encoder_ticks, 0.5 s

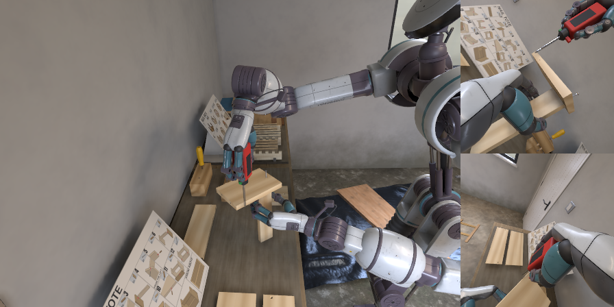R joints 88 4 -59 92 67 -84 13, 619 274 1243, -2 0 -100, 41 91 -1, 35, tips 20 29 153, 29 84 154, 5 86 154. L joints -4 19 -6 124 37 -9 71, 569 140 1034, 56 -83 9, -82 -56 -5, 48, tips 22 -23 153, 30 -92 154, 6 -92 154. Torso joints 545. Base. Camera 531 980 1704, 15 -86 -49, -99 -12 -9
3050,2096,1376,3095,2815,1094,2193,35,20,29,153,29,84,154,5,86,154,2000,2265,1981,3459,2470,1947,2858,48,22,-23,153,30,-92,154,6,-92,154,545,0,0,2048

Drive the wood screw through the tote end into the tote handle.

3046,2103,1378,3093,2816,1097,2184,21,25,67,140,30,56,144,6,70,148,1999,2269,1979,3455,2469,1954,2855,33,19,-64,141,29,-64,146,7,-78,151,545,0,0,2048
